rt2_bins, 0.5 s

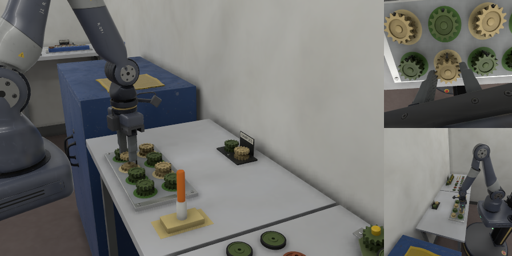R 337 -32 855, -1 0 -100, -4 -100 0, 42. Base. Camera -113 -849 1275, 59 72 -36, 77 -64 -1

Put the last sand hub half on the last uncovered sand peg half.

0 129 128 116 128 128 128 180 128 128 128
